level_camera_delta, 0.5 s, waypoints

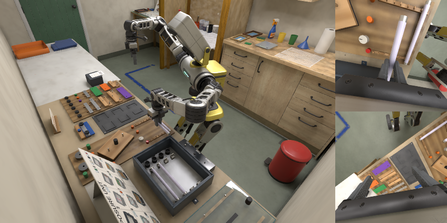R -220 545 1210, 0 100 0, 29 0 -96, 110. L -47 777 831, 0 100 1, 78 0 62, 14. Base. Camera 888, 1 64 77, 100 -1 0

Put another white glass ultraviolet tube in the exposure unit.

R500500500500500500500 L564487320500500500493 B500500500
